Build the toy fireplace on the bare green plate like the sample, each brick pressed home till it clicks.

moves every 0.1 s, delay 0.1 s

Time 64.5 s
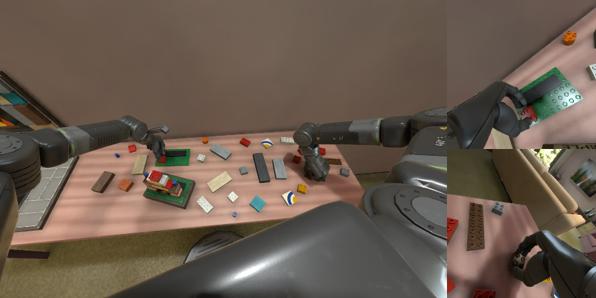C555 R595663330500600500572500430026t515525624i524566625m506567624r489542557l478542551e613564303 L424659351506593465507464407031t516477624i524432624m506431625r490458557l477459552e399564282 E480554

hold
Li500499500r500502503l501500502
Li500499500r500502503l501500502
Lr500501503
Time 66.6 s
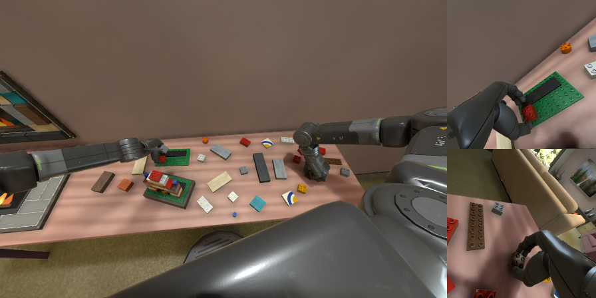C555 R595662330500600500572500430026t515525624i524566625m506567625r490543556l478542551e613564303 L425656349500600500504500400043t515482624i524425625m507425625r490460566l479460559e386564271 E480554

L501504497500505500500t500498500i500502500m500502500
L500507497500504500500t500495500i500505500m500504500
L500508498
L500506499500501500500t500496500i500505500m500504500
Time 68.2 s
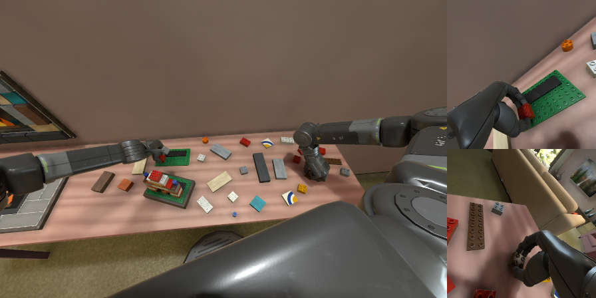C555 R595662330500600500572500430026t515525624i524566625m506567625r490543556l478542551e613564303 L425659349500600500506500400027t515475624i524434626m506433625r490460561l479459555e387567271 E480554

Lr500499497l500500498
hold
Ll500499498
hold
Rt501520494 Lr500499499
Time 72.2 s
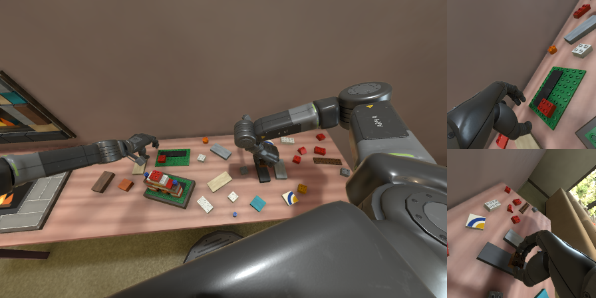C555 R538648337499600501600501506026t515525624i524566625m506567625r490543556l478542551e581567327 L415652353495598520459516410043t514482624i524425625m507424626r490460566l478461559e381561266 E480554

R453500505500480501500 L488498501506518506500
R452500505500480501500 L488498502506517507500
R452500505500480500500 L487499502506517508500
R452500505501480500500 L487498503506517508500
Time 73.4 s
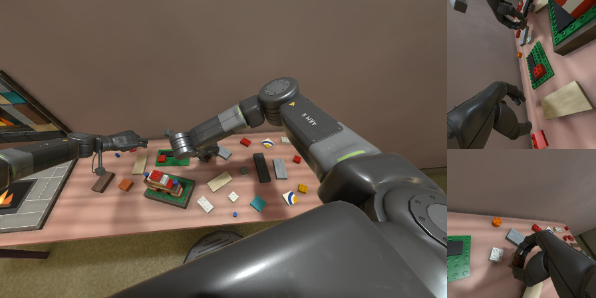C555 R478650344500600499559501581026t515525624i524566625m506567625r490543556l478542551e534568332 L399651358487586549406505467043t514482624i524425625m507424626r490459566l479461560e383563267 E480554

R455502505500480501500 L499499501501504503500
R454503505500480501500 L501498500
R454505505500480501500
R455505505500481501500e476516486
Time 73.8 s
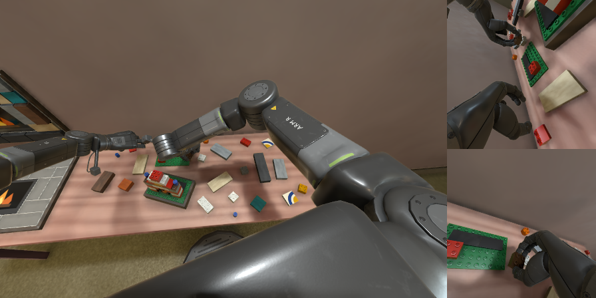C555 R458651347500600499532501595026t515525624i524566625m506567625r490543556l478542551e521569328 L397651359487584552403501475043t514482624i524425625m507424626r490459566l479461560e384564268 E480554

R457506505501482501500e482525484
R468509504501486501500e487526485
R478510503500490501500e490522487
R490510502500494501500e495517491
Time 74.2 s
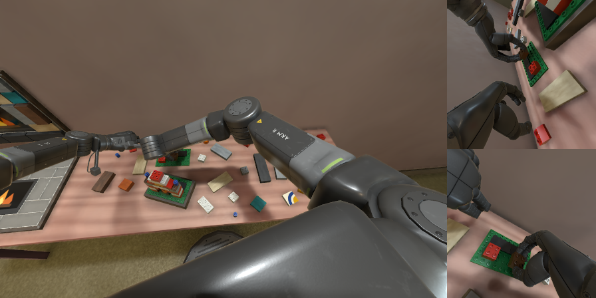C555 R440655349500600499507501600026t515525624i524566625m506567625r490543556l478542551e513577322 L397651359487584552403501474043t514482624i524425625m507424626r490459566l479461560e384564268 E480554

R498508500e499512495
R501505499e500510496
Re500509497
R501500500
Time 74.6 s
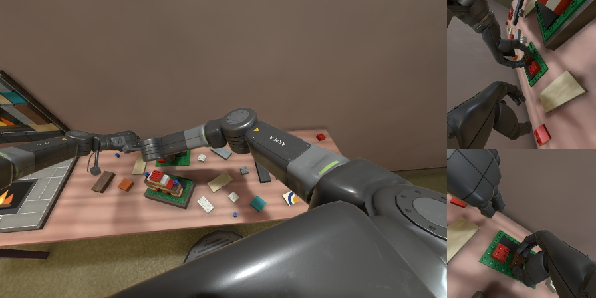C555 R437658350500600499502501600026t515525624i524566625m506567625r490543556l478542551e512582319 L397651359487584552403501474043t514482624i524425625m507424626r490459566l479461560e384564268 E480554

hold
hold
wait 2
R502499499
R504499499 L502498500
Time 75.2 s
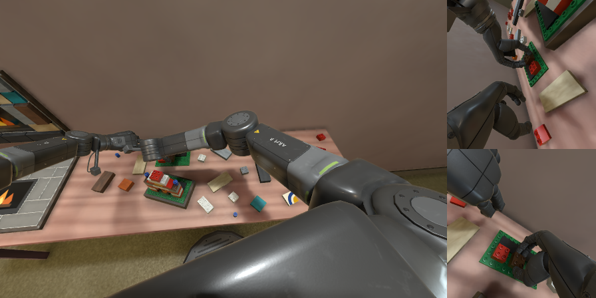C555 R437659350499600499502501600026t515525624i524566625m506567625r490543556l478542551e512583319 L397651359487584552403501474043t514482624i524425625m507424626r490459566l479461560e384564268 E480554

L503498500
hold
hold
hold
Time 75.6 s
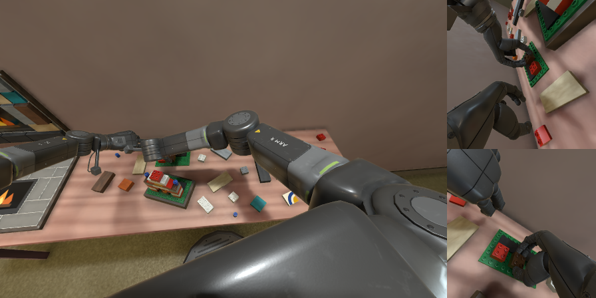C555 R437659350499600499502501600026t515525624i524566625m506567625r490543556l478542551e513583319 L397651359487584552403501474043t514482624i524425625m507424626r490459566l479461560e384563268 E480554

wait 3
R502499500500499500500
R503500501e503506499
R503502502500499500500e503510497
R502503501e501508497
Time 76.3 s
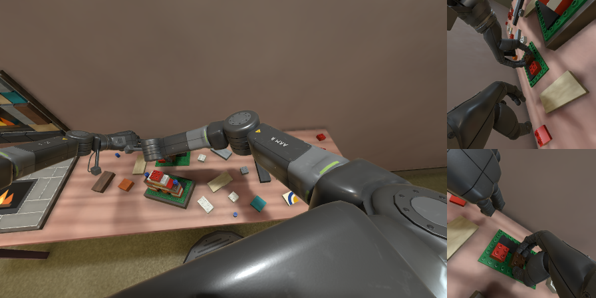C555 R438659350499600499501501600026t515525624i524566625m506567625r490543556l478542551e513584319 L397651359487584552403501474043t514482624i524425625m507424626r490459566l479461560e384563268 E480554

R501503501e499504497
R501504499
R501506499t503520495
R502509499
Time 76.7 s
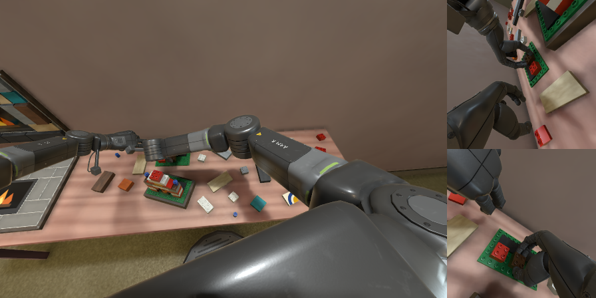C555 R438660351499600499501501600026t514525624i524566625m506567625r490543556l478542551e513586318 L397651359487584552403501474043t514482624i524425625m507424626r490459566l479461560e384563268 E480554

R502510499
R501509499
hold
hold
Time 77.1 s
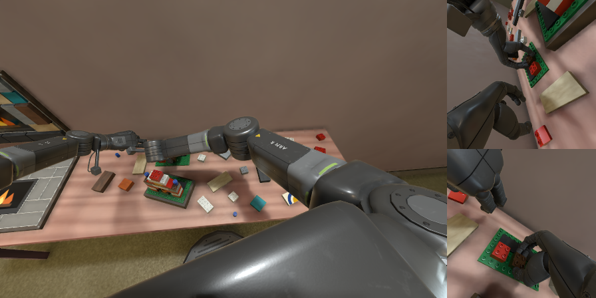C555 R437662351499600500500500600026t514524624i524565625m506566624r490543556l478542551e512587318 L397651359487584552403501474043t514482624i524425625m507424626r490459566l479461560e384564269 E480554

R502502498t503516496i499493498m500495498
R502498498t501506499i500498500m500498500
R502497499t500499500i500501500m499500500
R502496499t500498500m500501500
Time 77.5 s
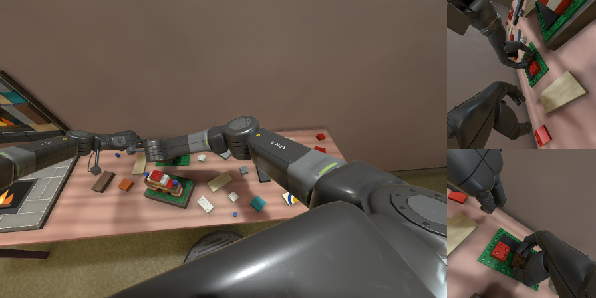C555 R438661351499600499500501600027t515524624i524566625m506567624r490543556l478542551e513587318 L397651359487584552403501474043t514482624i524425625m507424626r490459566l479461560e384564269 E480554

R502492498t500498500i500501500m500502500
R503488499t500498500i500502500m500502500
R509485499500503500500t500495500i500507500m500505500r500499501l500499501
R519486500500507500500t500496500i500508500m500506500r500499502
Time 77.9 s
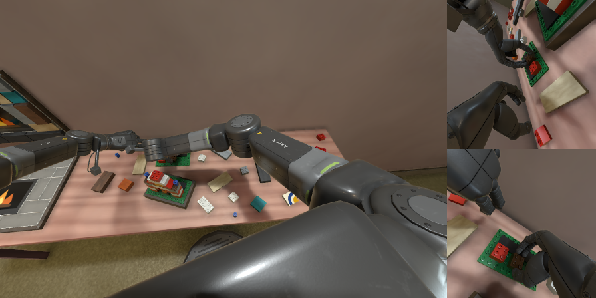C555 R438659350499600499500501600032t514521624i524567625m505569624r490543556l478542551e514585319 L397651359487584552403501474043t514482624i524425625m507424626r490459566l479461560e384563268 E480554

R531488500500512500500m501505501r500498506l500499504
R542490500500516500500r500499504l502498505
R547493499500518500500l501499506
R550495498500520500500r500498503e532505508
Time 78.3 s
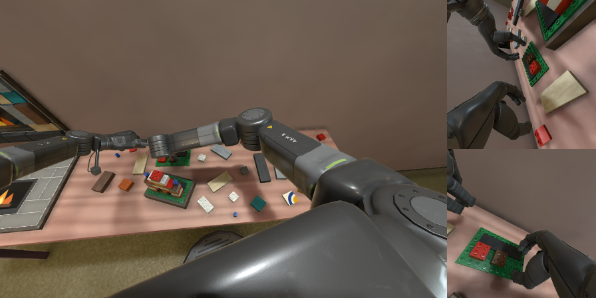C555 R450654351499600499516501599042t514518624i524575625m506575625r490541561l478540555e523584324 L397651359487584552403501474043t514482624i524425625m507424626r490459566l479461560e384563268 E480554

R552496498499520500500t501500500r500498503e533505507
R552497499499520500500r500499503l501500502e531496508
R550498500499520499500e527487509
R551499500500520499500r500501501e527485509
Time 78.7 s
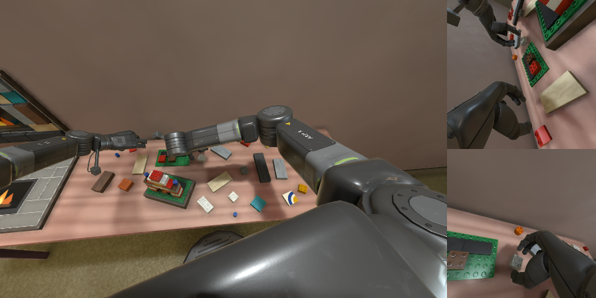C555 R470652350498600499543501590043t515517624i524575625m506575625r490539564l478539559e537584328 L397651359487584552403501474043t514482624i524425625m507424626r490459566l479461560e384563268 E480554

R551500499500520499500r500501501e530494505
R552499499500520500500r500501501e532495503
R552500498499520500500e530491503
R550500499499520500500
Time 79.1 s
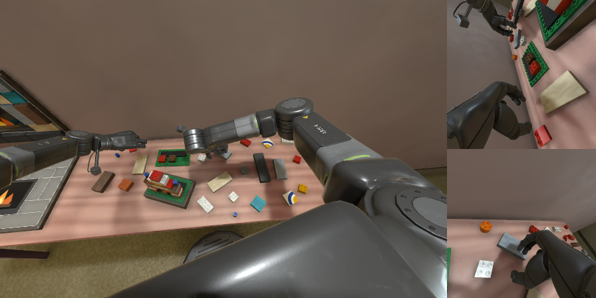C555 R492653350499600500568501573043t515517624i524575625m506575625r490540565l479539560e550580330 L397651359487584552403501474043t514482624i524425625m507424626r490459566l479461560e384563268 E480554

R550501499499520499500
R550501499500520499500
R551501499500520499500
R551501499500520500500
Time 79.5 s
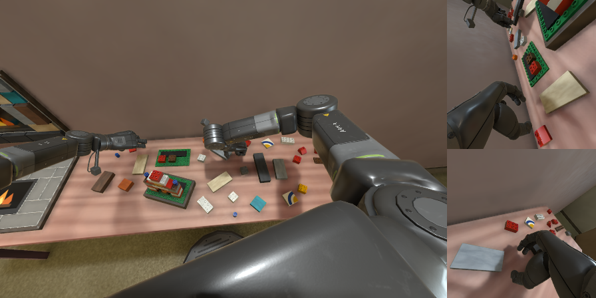C555 R513653350499600500586501551043t515517624i524575625m506575625r490540566l479539560e564578329 L397651359487584552403501474043t514482624i524425625m507424626r490459566l479461560e384563268 E480554

R550501499499519500500
R550501499499519500500
R550501499500520499500
R549501499500520499500
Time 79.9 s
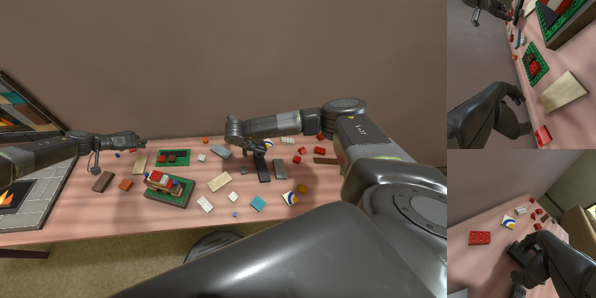C555 R534654350499600500597501524043t515517624i524575625m506575625r490540566l479539560e579577325 L397651359487584552403501474043t514482624i524425625m507424626r490459566l479461560e383563268 E480554

R550501499500520499500
R549501499500519500500
R549501499500519500500
R550501499500520500500
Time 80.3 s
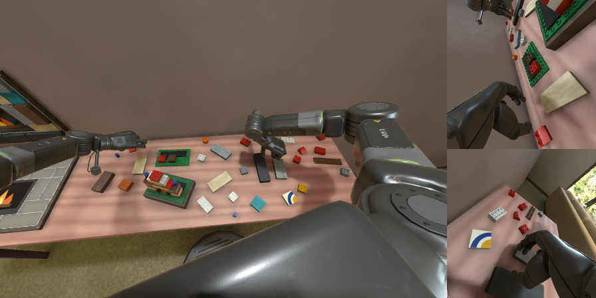C555 R555655350499600500600501495043t515517624i524575625m506575625r490540566l479539560e592575319 L397651359487584552403501474043t514482624i524425625m507424626r490459566l479461560e383564268 E480554

R550501499500520499500
R549500499500519499500
R543500499500517500500
R536500499500514500500
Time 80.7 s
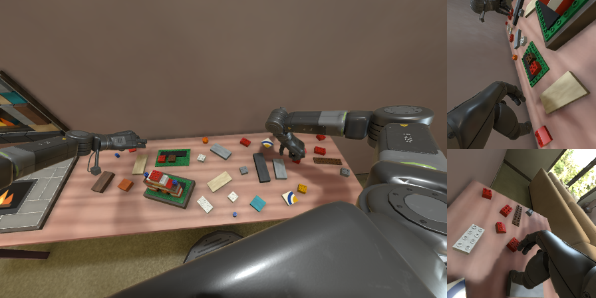C555 R575655350500600500594500467043t515517624i524575625m506575625r490540566l479539560e602572312 L397651359487584552403501474043t514482624i524425625m507424626r490459566l479461560e383564268 E480554

R523500499500509499500
R511499499500505499500
hold
hold
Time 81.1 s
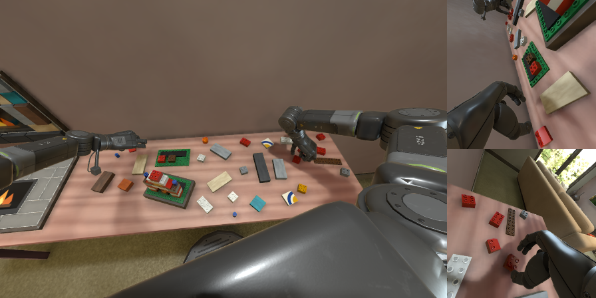C555 R586656350500600500588500453043t515517624i524575625m506575625r490540566l479539560e606571309 L397651359486584552403500474043t514482624i524425625m507424626r490459566l479461560e383564268 E480554

hold
hold
hold
R498499499
hold
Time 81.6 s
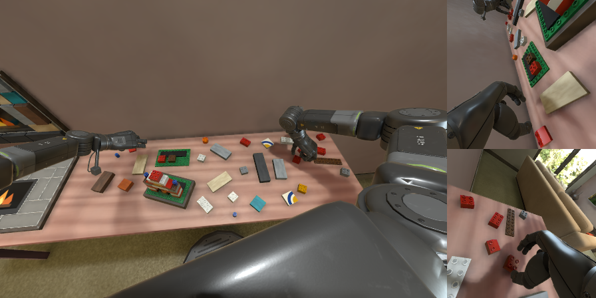C555 R587656350500600500588500453043t515517624i524575625m506575625r490540566l479539560e606571309 L397651359487584552403500474043t514482624i524425625m507424626r490459566l479461560e383564268 E480554

hold
hold
R499501499
R499505499501500501500
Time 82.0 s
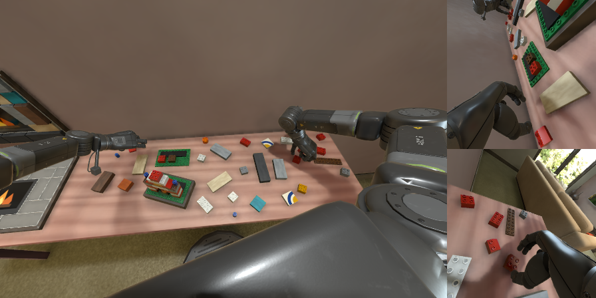C555 R586656350500600500588500453043t515517624i524575625m506575625r490540566l479539560e606571309 L397651359487584552403501474043t514482624i524425625m507424626r490459566l479461560e383564268 E480554

R499509499
R500511499t500503500i500498500m500497500
R500510499t500505500i500495500m500495500
R500508499t500505500m500495500
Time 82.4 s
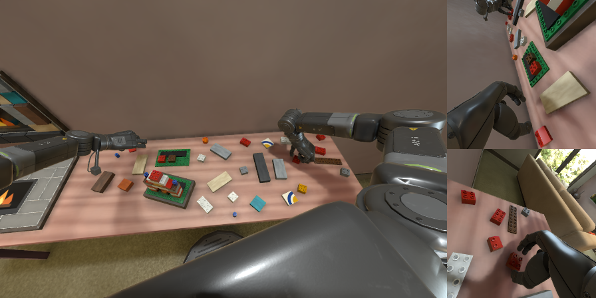C555 R586660350499600500588501453040t515519624i524574625m506574625r490540566l479539560e605572310 L397651359487584552403500474043t514482624i524425625m507424626r490459566l479461560e383564268 E480554

R499504499t500504500i500495500m500495500
R499502499t500504500i500495500m500495500
Rt500504500i500495500m500495500
Rt500499500i500498500m500499500
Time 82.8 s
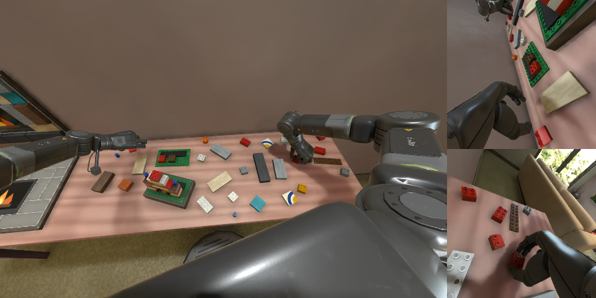C555 R586663350499600500588501453029t515523624i524568625m506568626r490540566l479539560e604574310 L397651359487584552403500474043t514482624i524425625m507424626r490459566l479461560e383564268 E480554

Rt500507498i499497499m500497498l500500499
Rt501516496i498494498m500493497r500500497l500500497
R500498499t502523494i498491498m499490497
R500492499t502521495i499491498m499491497r500500497l501500497
R498484499500499500500t502520494i499490497m499489496r500500497l501501498
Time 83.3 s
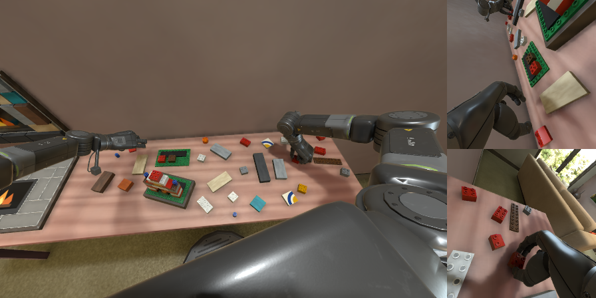C555 R586663350499600500588501453027t515525624i523567625m506567625r490540563l479539557e604574310 L397651359487584552403500474043t514482624i524425625m507424626r490459566l479461560e383564268 E480554

R493479499500497500500t501520494i499489497l501501498
R486478499500494500500m500489496r500500497l500500498
R476481499500489500500
R466484499500485500500r500501497l500500498
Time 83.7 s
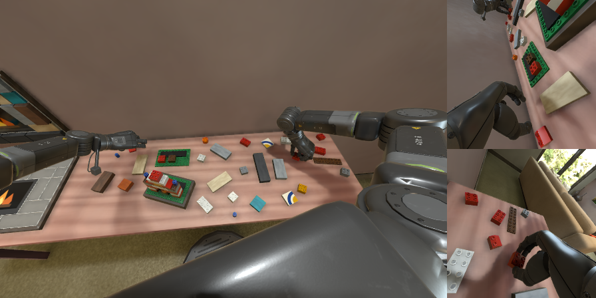C555 R583655350499600500590501457026t515526624i523567625m506566625r490540560l479540555e605571310 L397651359487584552403500474043t514482624i524425625m507424626r490459566l479461560e383564268 E480554

R459487499500482500500
R458490499500481499500
R457492499500481500500r500501499l500501498e480502516
R456494498500481500500
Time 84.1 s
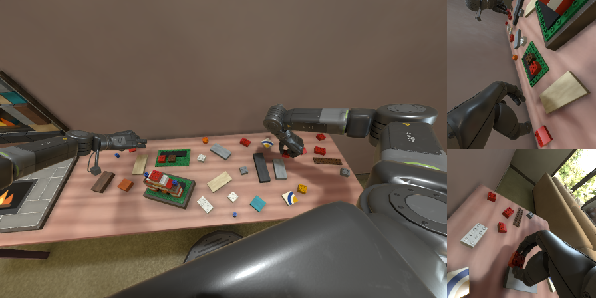C555 R568650350500600500598500480026t515526624i524567625m506567625r490541558l479540553e601572314 L397651359487584552403501474043t514482624i524425625m507424626r490459566l479461560e383564268 E480554

R457495499500481500500
R457496499500481500500r499501499l500501500
R457496499500481500500
R456497499500480500500
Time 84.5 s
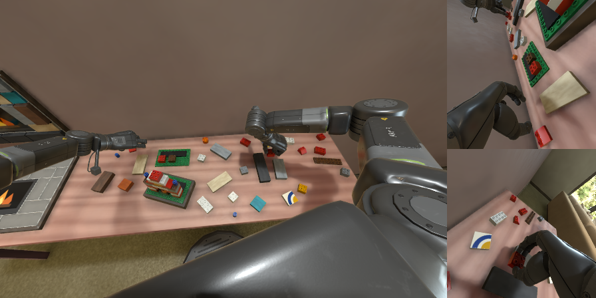C555 R549648350500600500600500508026t515526624i524567625m506567625r490542557l478541551e591573320 L397651359487584552403501474043t514482624i524425625m507424626r490459566l479461560e383563268 E480554

R456498499500480501500
R457499499500481501500
R457499499500481500500
R458499499500481500500
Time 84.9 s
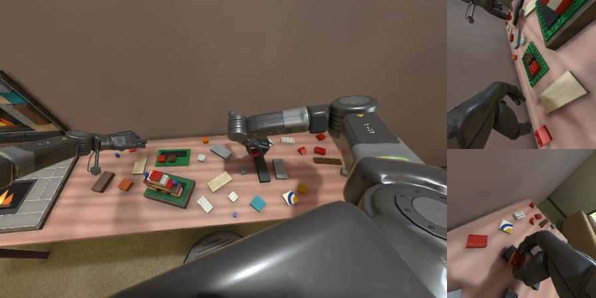C555 R531648350499600499593501536026t515526624i524567625m506567625r489542556l478542551e580575326 L397651359487584552403501474043t514482624i524425625m507424626r490459566l479461560e383563268 E480554

R457499499500480500500
R458500499500480500500
R457500499500481501500
R458500499500481501500
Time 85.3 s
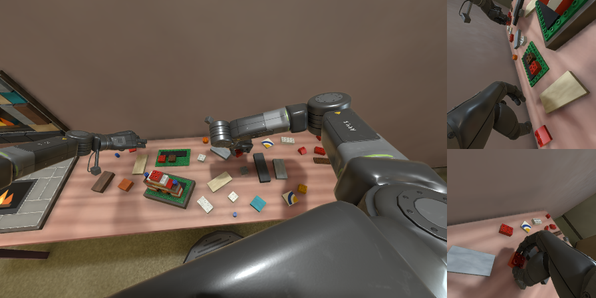C555 R513648350500600499579500562026t515526624i524567625m506567625r489542556l478542551e567576330 L397651359487584552403501474043t514482624i524425625m507424626r490459566l479461560e384563268 E480554

R458500499500481501500
R458500499500481500500
R458501499500481500500
R458502499500480501500
